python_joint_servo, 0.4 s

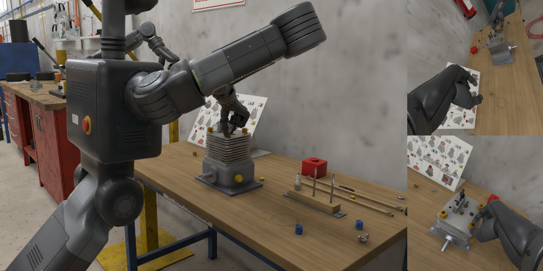R joints 127 37 -119 138 -121 59 -66, 379 -54 967, -2 26 -97, 100 6 0, 2, tips 12 35 124, 16 60 125, 7 45 62, -10 42 56, -22 42 51. L joints 111 77 -77 96 120 -89 -33, 411 365 1113, 0 0 -100, -50 87 0, 14, tips 16 -27 124, 15 -68 125, 6 -44 74, -10 -41 66, -22 -39 60. Torso joints 251. Base. Camera -352 -892 1233, 58 78 -24, 80 -60 -1
right.servo_j([2.225, 0.643, -2.075, 2.402, -2.112, 1.021, -1.152])
right.gripper.move(0.002)
right.move_thumb(0.012, 0.035, 0.124)
right.move_index(0.016, 0.060, 0.125)
right.move_middle(0.007, 0.045, 0.062)
right.move_ring(-0.010, 0.042, 0.056)
right.move_little(-0.022, 0.042, 0.051)
left.servo_j([1.938, 1.345, -1.337, 1.674, 2.090, -1.550, -0.582])
left.gripper.move(0.014)
left.move_thumb(0.016, -0.027, 0.124)
left.move_index(0.015, -0.068, 0.125)
left.move_middle(0.006, -0.044, 0.074)
left.move_ring(-0.010, -0.041, 0.066)
left.move_little(-0.022, -0.039, 0.060)
torso.move(0.251)
base.move(0.000, 0.000, 0.000)

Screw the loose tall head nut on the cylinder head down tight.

right.servo_j([2.228, 0.597, -2.064, 2.408, -2.104, 1.105, -1.027])
right.gripper.move(0.000)
right.move_thumb(0.023, 0.077, 0.100)
right.move_index(0.024, 0.021, 0.100)
right.move_ring(-0.011, 0.042, 0.057)
left.servo_j([1.937, 1.344, -1.338, 1.675, 2.089, -1.547, -0.582])
left.move_thumb(0.016, -0.026, 0.124)
left.move_middle(0.006, -0.043, 0.073)
left.move_ring(-0.010, -0.041, 0.065)
left.move_little(-0.021, -0.039, 0.060)
